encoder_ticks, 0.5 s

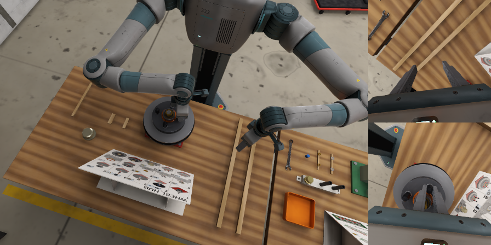R joints 75 23 -78 122 -99 102 171, 463 -44 160, 0 0 -100, 96 27 0, 18. L joints 87 55 -89 123 88 -90 121, 506 270 178, 0 0 -100, 80 -60 0, 80. Torso joints 801. Base. Camera 868 36 1044, -39 -6 -92, -28 96 6
2899,2309,1156,3435,918,3207,3989,18,3038,2668,1034,3443,3044,1029,3430,80,801,0,0,2048

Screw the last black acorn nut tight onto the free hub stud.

2904,2309,1152,3433,922,3204,3914,28,3038,2668,1034,3444,3044,1029,3430,80,801,0,0,2048
